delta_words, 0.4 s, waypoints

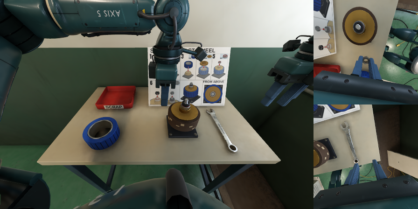R 355 194 246, 0 100 0, 100 0 0, 40. L 25 204 268, 0 100 0, -9 -1 -100, 18. Base. Head 8 40. Camera 383, 0 64 77, 100 0 0

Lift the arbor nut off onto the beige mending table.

R right 0 tipaway 0 L left 23 down 2 near 9 cw 34 close 5 B500500500
